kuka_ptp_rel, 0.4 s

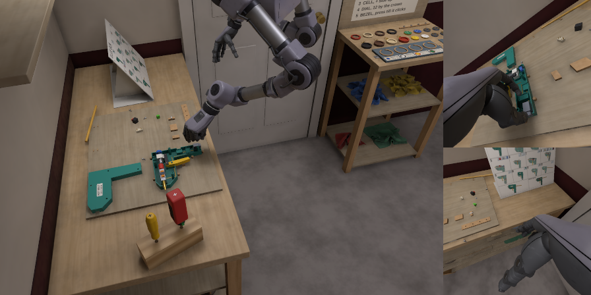R joints -29 1 136 -157 91 -165, 222 -64 1049, -37 43 -82, 92 6 -39, 96, tips 15 -12 123, 26 105 124, 5 106 125, -16 106 122, -40 102 103. L joints -58 5 118 -44 -47 89, 116 367 934, 4 2 -100, -54 -84 -3, 22, tips 15 -21 125, 23 -72 125, 5 -44 74, -11 -40 66, -27 -38 59. Torso joints 730. Base. Camera -515 1199 1846, 39 -62 -68, -87 -50 -4

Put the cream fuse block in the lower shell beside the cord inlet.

R: PTP_REL {A1 0.07, A2 -0.03, A3 -0.01, A4 -0.02, A5 0.04, A6 -0.01}
L: PTP_REL {A1 7.23, A2 7.95, A3 3.28, A4 14.89, A5 0.77, A6 -22.66}
L: GRIP(15.2)
L: SET_thumb({thumb_x 0.1, thumb_y -5.5, thumb_z -0.5})
L: SET_index({index_x -0.6, index_y 4.8, index_z -0.5})
